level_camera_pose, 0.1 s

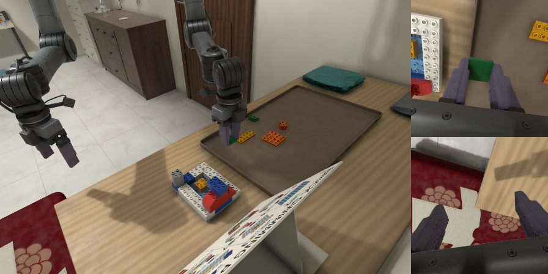R -441 421 494, -1 100 0, 91 1 -41, 94. L 42 452 576, 0 100 1, 77 0 64, 31. Base. Camera 560, -5 61 79, 100 7 0
R390605373499600500591501459094 L510613394500600501577500564031 B500500500

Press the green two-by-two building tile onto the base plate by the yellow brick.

L502613382500600500577500564022
